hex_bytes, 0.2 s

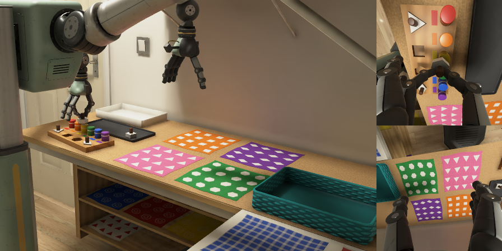R -3 263 1432, -1 100 0, -77 0 64, 126, tips 0 -75 145, 23 74 147, 0 74 147, -23 74 147. L -443 479 1778, 0 100 1, 73 -1 69, 11, tips 0 16 145, 23 -79 145, 0 -12 146, -23 -77 145. Base. Camera 1373, 1 28 96, 100 -3 0

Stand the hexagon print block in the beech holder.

8008008008008008000008008008008008008008008008008008008006DF6C87FF7F07FF6E2FFF800800800800800800800800800800800800800800800
